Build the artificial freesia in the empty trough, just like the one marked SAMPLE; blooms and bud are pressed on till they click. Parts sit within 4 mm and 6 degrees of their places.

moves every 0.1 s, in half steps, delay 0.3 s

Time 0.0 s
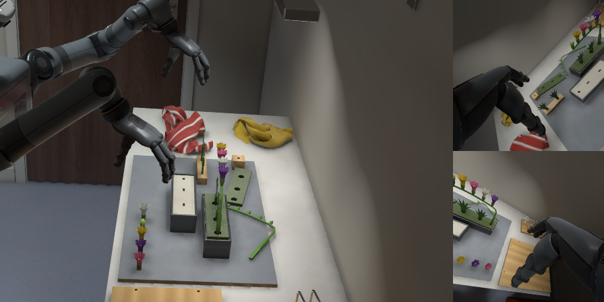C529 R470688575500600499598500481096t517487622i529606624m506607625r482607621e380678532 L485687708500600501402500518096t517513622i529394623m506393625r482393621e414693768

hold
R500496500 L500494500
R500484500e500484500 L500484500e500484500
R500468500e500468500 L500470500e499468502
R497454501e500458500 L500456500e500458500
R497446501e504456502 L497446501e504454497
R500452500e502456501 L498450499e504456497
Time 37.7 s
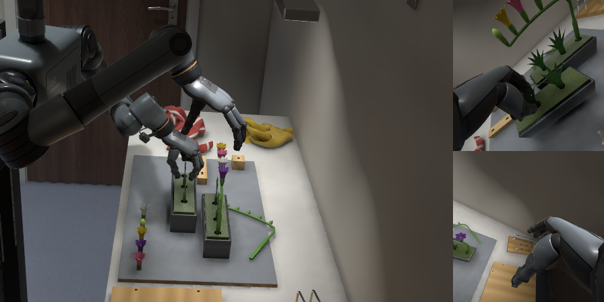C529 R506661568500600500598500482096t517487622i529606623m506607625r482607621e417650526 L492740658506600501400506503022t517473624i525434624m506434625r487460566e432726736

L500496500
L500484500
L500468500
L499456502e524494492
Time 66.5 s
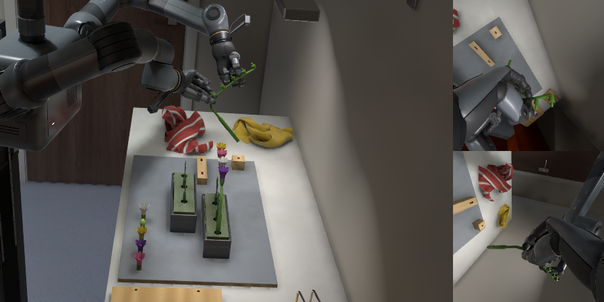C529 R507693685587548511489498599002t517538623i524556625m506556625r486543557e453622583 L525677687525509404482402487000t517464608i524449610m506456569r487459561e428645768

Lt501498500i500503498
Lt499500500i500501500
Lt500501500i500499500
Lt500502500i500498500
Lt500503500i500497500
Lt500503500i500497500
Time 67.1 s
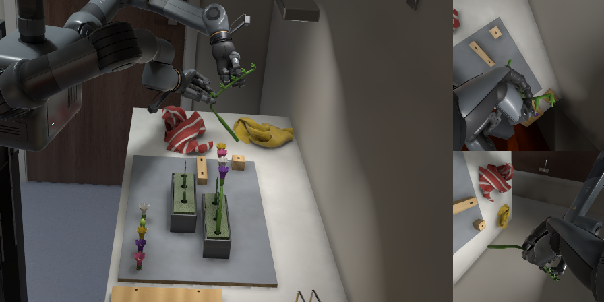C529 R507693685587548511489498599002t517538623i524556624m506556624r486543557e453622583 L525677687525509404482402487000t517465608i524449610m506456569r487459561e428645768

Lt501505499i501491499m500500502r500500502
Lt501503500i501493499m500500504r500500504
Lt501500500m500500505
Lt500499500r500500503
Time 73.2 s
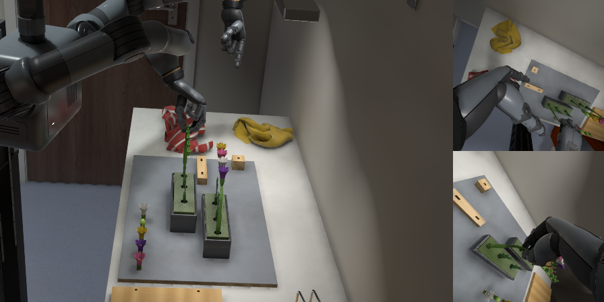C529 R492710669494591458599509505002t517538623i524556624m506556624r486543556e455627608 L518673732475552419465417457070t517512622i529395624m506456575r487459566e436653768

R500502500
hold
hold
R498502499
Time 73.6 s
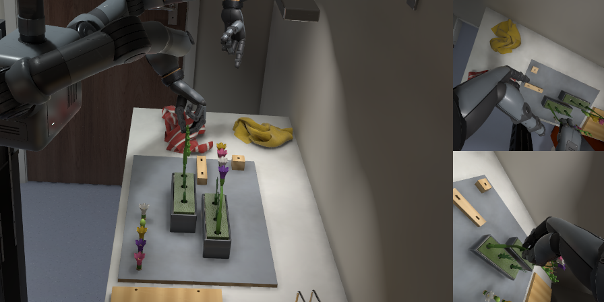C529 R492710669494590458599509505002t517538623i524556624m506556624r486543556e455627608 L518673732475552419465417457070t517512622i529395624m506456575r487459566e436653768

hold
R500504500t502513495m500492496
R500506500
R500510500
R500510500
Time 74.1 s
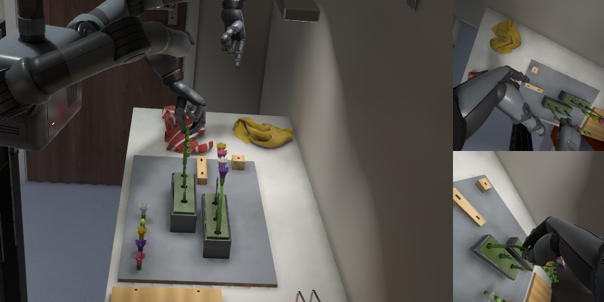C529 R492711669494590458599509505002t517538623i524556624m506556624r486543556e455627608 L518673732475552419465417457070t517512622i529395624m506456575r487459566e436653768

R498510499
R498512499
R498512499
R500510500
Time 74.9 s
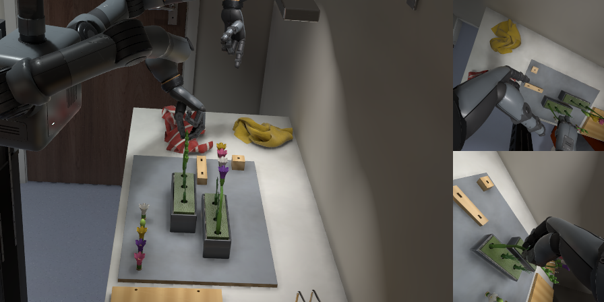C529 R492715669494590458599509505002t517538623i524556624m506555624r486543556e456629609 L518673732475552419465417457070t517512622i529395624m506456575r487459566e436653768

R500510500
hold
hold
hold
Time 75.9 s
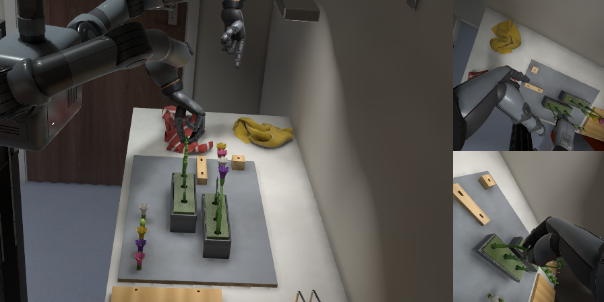C529 R492718669494591458600509505003t517537624i524557625m506556624r486543556e456631610 L518673732475552419465417457070t517512622i529395624m506456575r487459566e436653768

Rt500493500i501507500m500508500r500499503
Rt500492500i501508500m500509500r500499505
Rt500493500r500500506
Ri500504500r500499506
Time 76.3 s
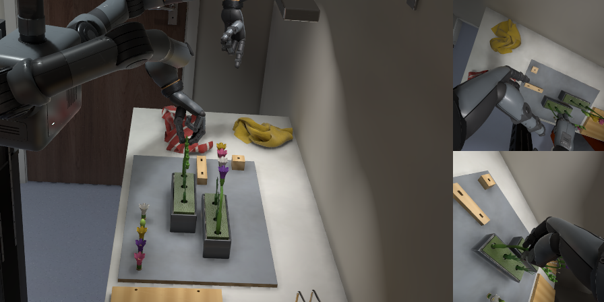C529 R492718669494590458600509505007t517535624i525559625m506558625r486543556e456631610 L518673732475552419465417457070t517512622i529395624m506456575r487459566e436653768

Rr500499505
R499496502t500498500i500502500m500502500
R502478510t500493500i501507500m500507500r500500502
R502456519t500492500i501508500m500508500
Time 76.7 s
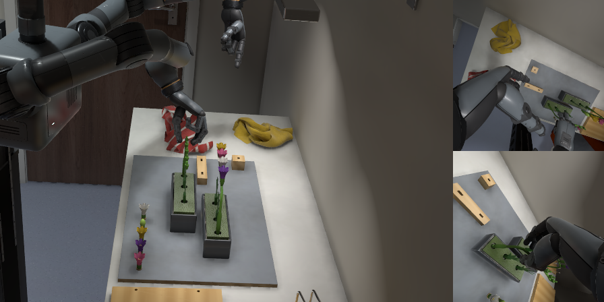C529 R492718669494590458600509505024t517527624i525567625m506567625r487541563e456631610 L518673732475552419465417457070t517512622i529395624m506456575r487459566e436653768

R497436523
R484428519
R463448494503502499500
R443478466506504501500t500499500e486462461
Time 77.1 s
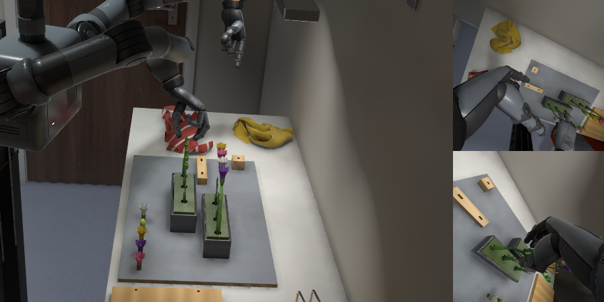C529 R493714671494591458599509505036t517521624i526573625m506573625r487541566e456629610 L518673732475552419465417457070t517512622i529395624m506456575r487459566e436653768

R433508443509504500500
R436528428512504499500
R445542420513506497500
R456548414514508498500
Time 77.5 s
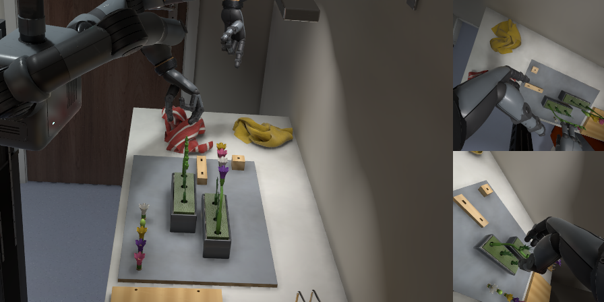C529 R485703670494591460600508504041t517518624i526576625m506576625r487541566e453622606 L518674733475552419465416457070t517512622i529395624m506456575r487459566e436653768

R467550411516508499500
R478550408517508498500
R484552404518510496500
R489552404516510495500
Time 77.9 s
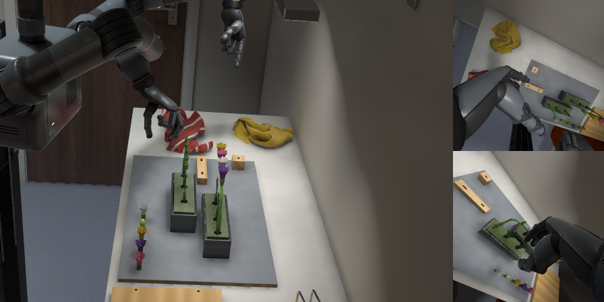C529 R473711654495595470600506501041t517518624i526576625m506576625r487541566e452619591 L518673732475552419465417457070t517512622i529395624m506456575r487459566e436653768

R494552407515508497500
R496552408515508497500
R499552407513508496500
R500554408513506496500e465524423
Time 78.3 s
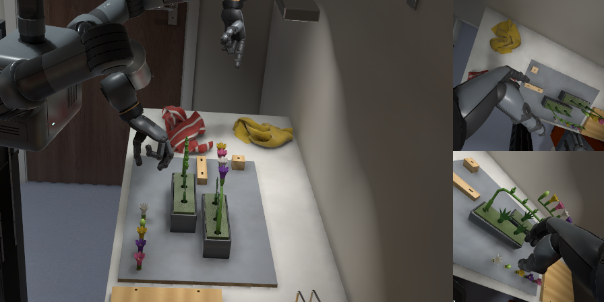C529 R469723634496598483600503495042t517518624i526576625m506576625r487541566e449621573 L518673732475552419465417457070t517512622i529395624m506456575r487459566e436653768

R499556410511506497500
R498558413508504497500
R498558425505502498500
R501554442503502499500
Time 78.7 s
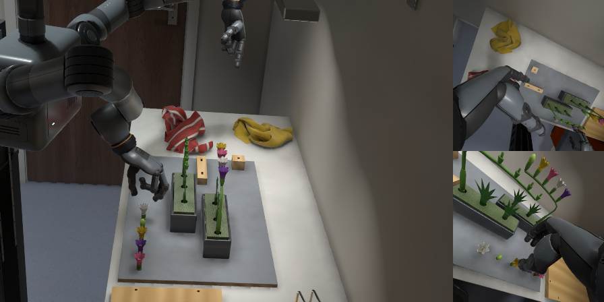C529 R469734615499600494600501490042t517518624i526576625m506576625r487541566e443626554 L518673732475552419465417457070t517512622i529395624m506456575r487459566e436653768

R501546462
R501536480
R501520494
hold
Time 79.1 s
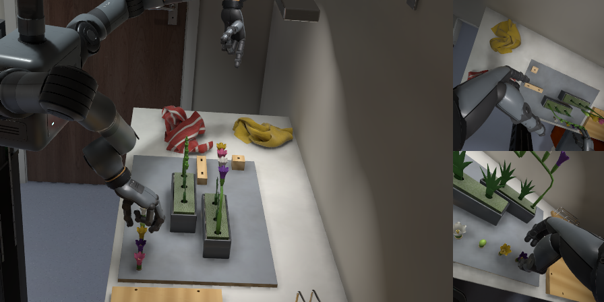C529 R469747599500600500599500488042t517518624i526576625m506576625r487541566e436634542 L518673732475552419465417457070t517512622i529395624m506456575r487459566e436653768

R500498500
hold
R500502500
R500518500501500498500
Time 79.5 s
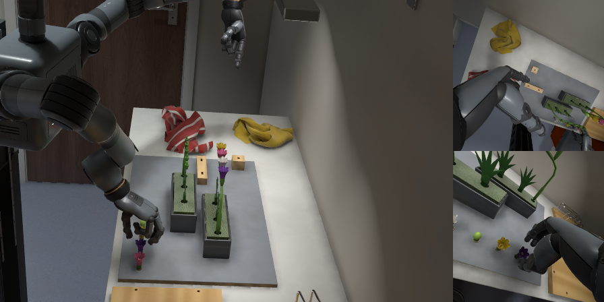C529 R469752596500600499599500488042t517518624i526576625m506576625r487541566e437637542 L518673732475552419465417457070t517512622i529395624m506456575r487459566e436653768

R500532500t500504500i500497500m500496500
R500540500t500505500i500495500m500495500
R500540500t500505500m500495500
R498534499t500504500i500495500m500495500
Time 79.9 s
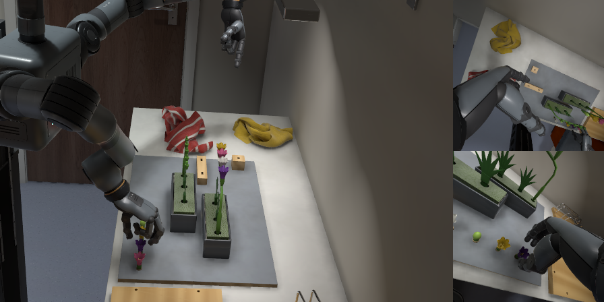C529 R469753596500600500599500488042t517518624i526576625m506576625r487541566e438638542 L518673732475552419465417457070t517512622i529395624m506456575r487459566e436653768

R498524499t500504500i500495500m500495500
R500512500t500504500i500495500m500495500
Rt500504500i500495500m500495500
Rt500504500i500495500m500495500
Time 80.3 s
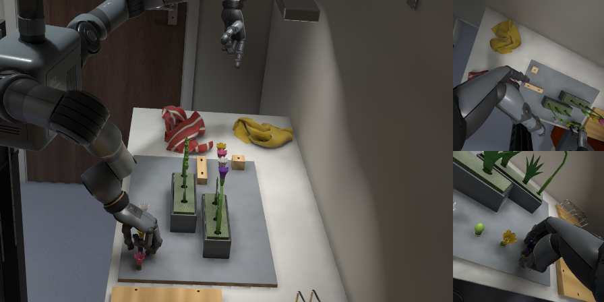C529 R469761596500600500599500488031t517523624i526571625m506570625r487541566e442646542 L518673732475552419465417457070t517512622i529395624m506456575r487459566e436653768

Rt500504500i500495500m500495500
Rt500505500i500495500m500495500
Rt500505500i500495500m500495500
Rt500505500i500495500m500494500
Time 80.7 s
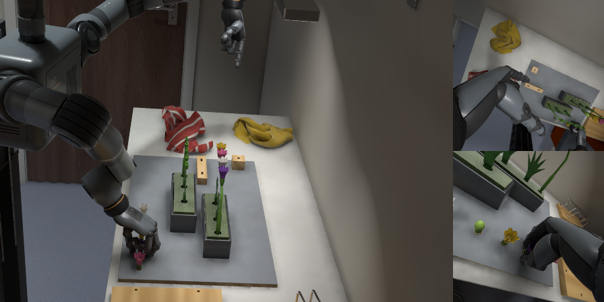C529 R469763596501600500599499488020t517528624i525564625m506563625r487541566e442647543 L518673732475552419465417457070t517512622i529395624m506456575r487459566e436653768

Rt500505500i499495500m500494500
Rt500505500i499494500m500494500
Rt500501499i500497499m500498499
Rt501507497i500497498m500496497r500500499
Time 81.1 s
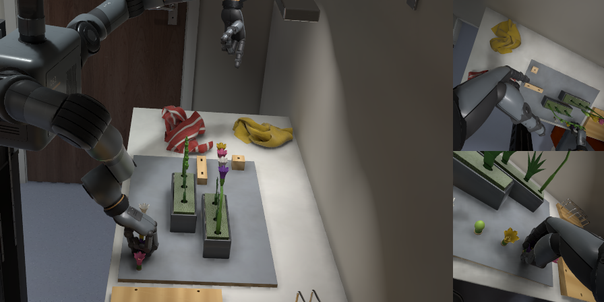C529 R469763596500600500599499488008t517533624i524558625m506557625r487541566e442647543 L518673732475552419465417457070t517512622i529395624m506456575r487459566e436653768

Rt501514495i500495497m500494496r500500497
Rt502517494i499493497m500492495
R497496501t502515495m500492496r500500497
R497482501r500500497
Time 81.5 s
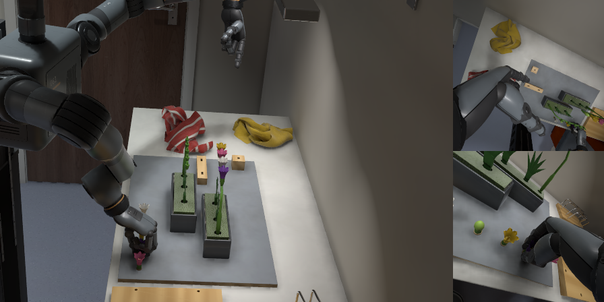C529 R469763596501600500599499488004t517535624i524555625m506554625r487541566e442647543 L518673732475552419465417457070t517512622i529395624m506456575r487459566e436653768

R498462504t502513496e489466503
R501438512t501510497m500494497r500500497
R502422522t501508497i500495498m500495497
R502416539t501509497i500494498r500501497
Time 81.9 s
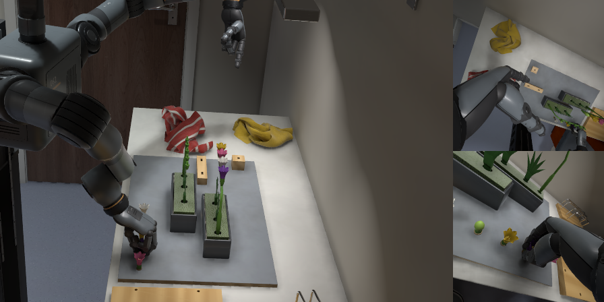C529 R469762596500600500599500488000t517538623i524555624m506554624r487541562e442646542 L518673732475552419465417457070t517512622i529395624m506456575r487459566e436653768

R501418555t501511496m500494497
R501424568500500500500t502513496i499493498r500501498
R501430577t502514495r500501498
R501436581m500493497
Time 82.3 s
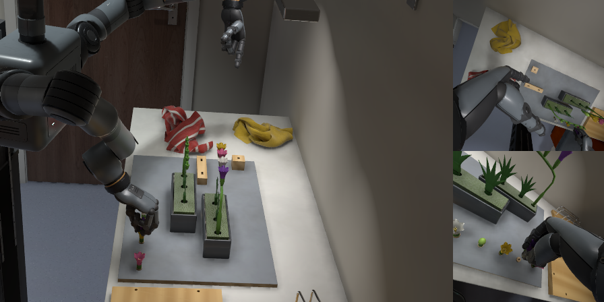C529 R469746601501600500599499488001t517537623i524555624m506553624r487541559e438634544 L518673732475552419465417457070t517512622i529395624m506456575r487459566e436653768

R502440584i499492497
R503444585503500499500
R507446587
R510448589e521476565
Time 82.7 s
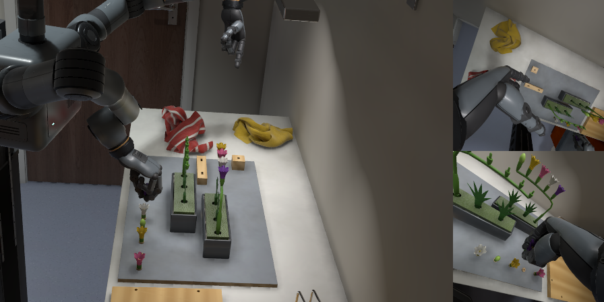C529 R469731617501600500599499488000t517538623i524555625m506553624r486543556e441625553 L518673732475552419465417457070t517512622i529395624m506456575r487459566e436653768

R516450587
R525450587
R536454584
R551462576
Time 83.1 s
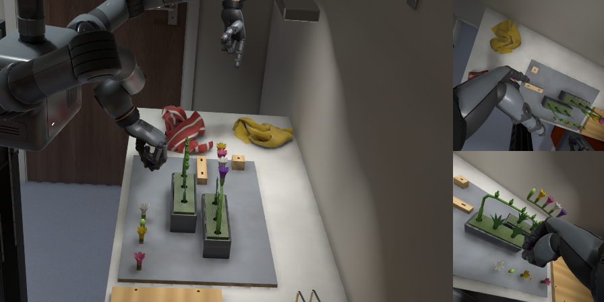C529 R471719636501600500599499488000t517538623i524555625m506553624r486543556e446620566 L518673732475552419465417457070t517512622i529395624m506456575r487459566e436653768

R562472568503498499500
R564482558
R559492546
R544506532
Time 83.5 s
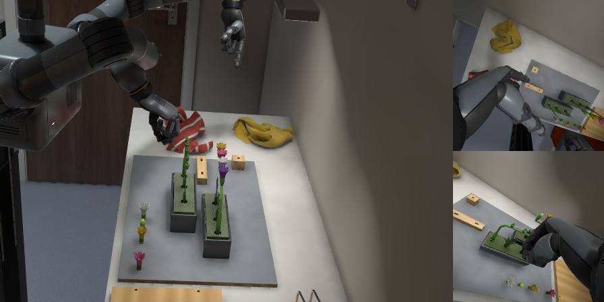C529 R478709654501600500599499488000t517538623i524555625m506553624r486543556e450619579 L518673732475552419465417457070t517512622i529395624m506456575r487459566e436653768

R527514518
R511510506
R502504501t501508498i500495498m500496498
hold
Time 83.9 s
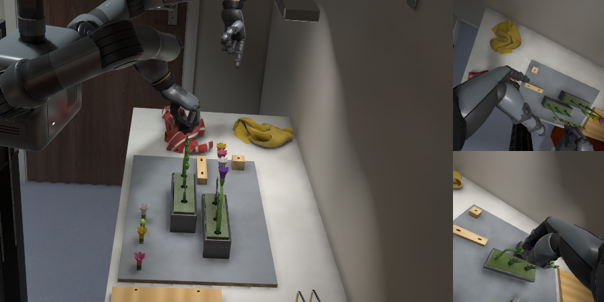C529 R491707664501600501599499488000t517538623i524555625m506553624r486543556e454623586 L518673732475552419465417457070t517512622i529395624m506456575r487459566e436653768

hold
Rt501510497
R502504501
R502508501
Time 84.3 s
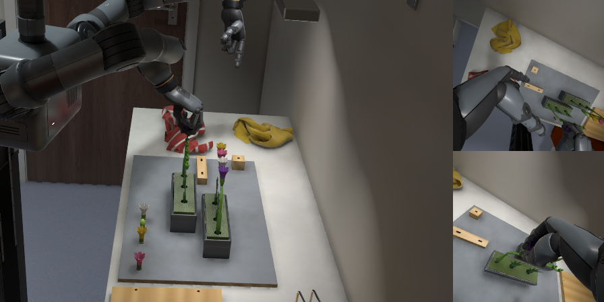C529 R492709665501600501599499488002t517536623i524555624m506553624r486543556e454624588 L518673732475552419465417457070t517512622i529395624m506456575r487459566e436653768

R502508501
R500506500
hold
R498504499
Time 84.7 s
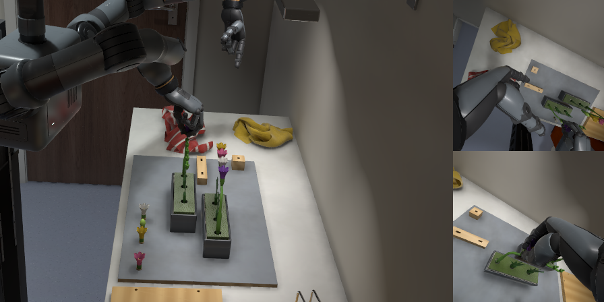C529 R492710665501600501599499488002t517536623i524555624m506553624r486543556e455624588 L518673732475552419465417457070t517512622i529395624m506456575r487459566e436653768

hold
R500504500
hold
hold
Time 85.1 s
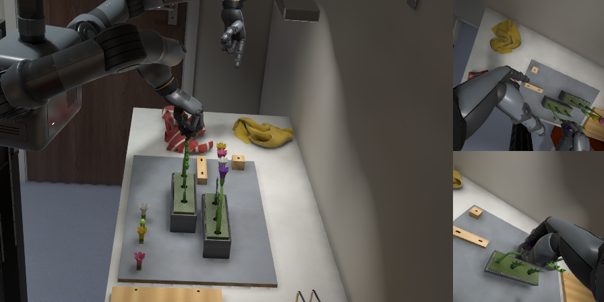C529 R492711665501600501599499488002t517536623i524555624m506553624r486543556e455625588 L518673732475552419465417457070t517512622i529395624m506456575r487459566e436653768

hold
R499502497
R499506497
R500508500
R500508500
R500508500
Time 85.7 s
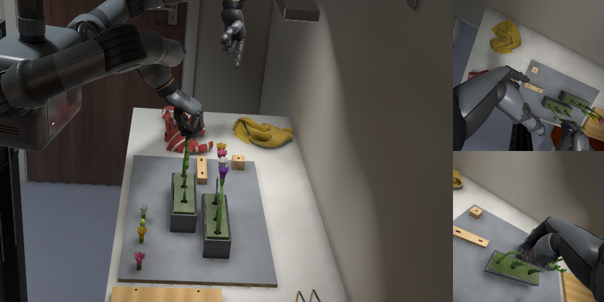C529 R492711665501600501599499488002t517536623i524555624m506553624r486543556e455625588 L518673732475552419465417457070t517512622i529395624m506456575r487459566e436653768

R498510499
R498512499t501511497i500494498
R498514499t501513495i499493497m500495497
R500514500t501515495i499492497m500494497
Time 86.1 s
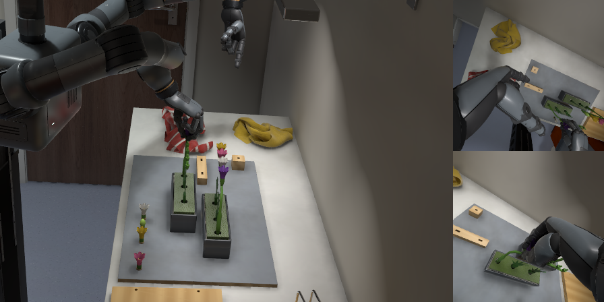C529 R493713665502600501599498488002t517536623i524555624m506553624r486543556e456626589 L518673732475552419465417457070t517512622i529395624m506456575r487459566e436653768

Rt501514495
hold
hold
Rt501510497i500495498m500496498
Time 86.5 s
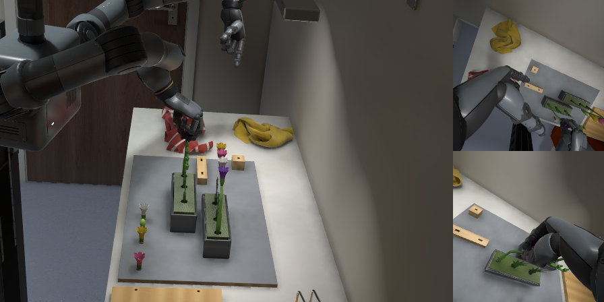C529 R493713665502600501599498488001t517537623i524554624m506553624r486543556e456626589 L518673732475552419465417457070t517512622i529395624m506456575r487459566e436653768

R500508500t500503499i500499499m500499499
Rt500499500i500501500m500501500
R500506500t500499500i500501500m500501500
Rt500499500i500502500m500502500
Rt500498500i500502500m500503500
Rt500494500i501507500m500509501r500499502
Rt500488500i501513500m500516501r500499505
Rt500484500i502517501m500518501r500499505
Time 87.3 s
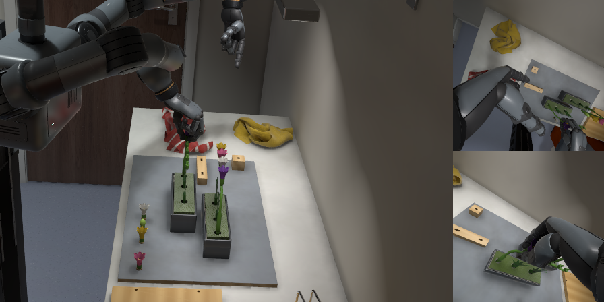C529 R493714665502600501599499488005t517534623i524557624m506555623r486543556e456626589 L518673732475552419465417457070t517512622i529395624m506456575r487459566e436653768

Rt500489500m500512500r500499506
Rr500499505
Rr500499504
hold
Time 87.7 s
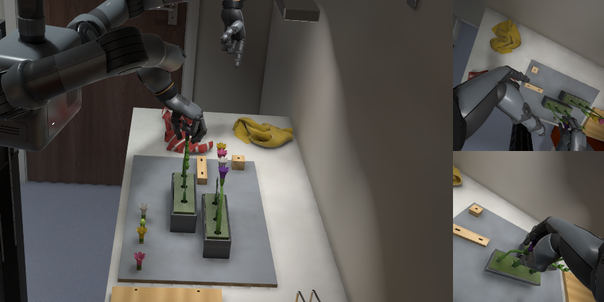C529 R493714665501600501599499488031t517523624i526570624m506570625r487541560e456626589 L518673732475552419465417457070t517512622i529395624m506456575r487459566e436653768

R500486500r500500501
R500464500r500500501
R496440498
R492422494500498500500e474462475
